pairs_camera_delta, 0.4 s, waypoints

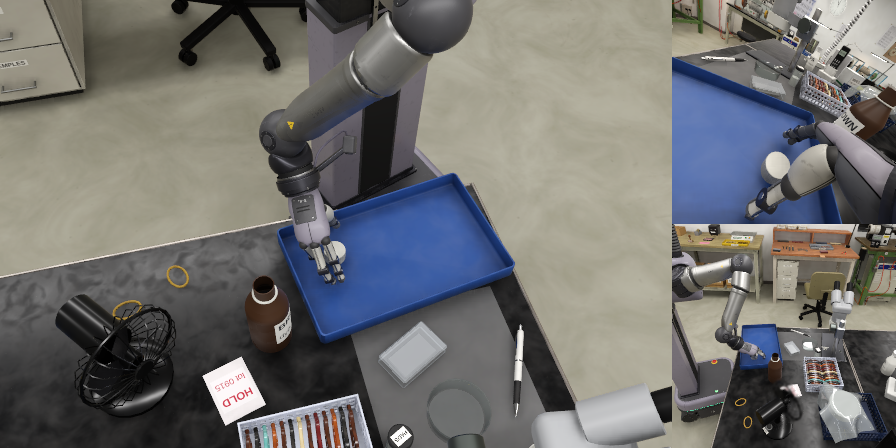R 0 41 1017, 36 53 77, 1 82 -57, 81, tips 12 -11 103, 20 89 104, 5 89 106, -8 34 55. Camera 880, 1 -58 -82

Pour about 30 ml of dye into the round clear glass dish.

position x=-23 y=-22 z=-38 rotation rx=-2.5 ry=+8.1 rz=+3.9 thumb thumb_x=+0 thumb_y=+0 thumb_z=+0 index index_x=+0 index_y=+0 index_z=+0 middle middle_x=+0 middle_y=+0 middle_z=+0 ring ring_x=+0 ring_y=+0 ring_z=-1
